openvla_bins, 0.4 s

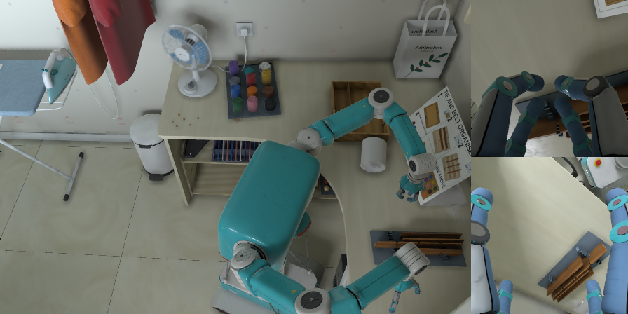R 479 395 1312, 6 58 81, 23 -80 55, 126, tips 0 -73 123, 72 0 123, 0 72 123, -72 0 123. L 661 147 1666, 6 58 81, 93 -34 17, 20, tips 0 16 123, 17 0 123, 0 -17 123, -17 0 123. Base. Camera 1621, -7 -58 -81

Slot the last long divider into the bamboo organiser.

128 128 128 128 128 128 255 128 128 128 128 128 128 128 128 128 128 128 128 145 190 85 126 102 91 42 128 128 128 128 128 128 128 128 128 128 128 128 128 128 128
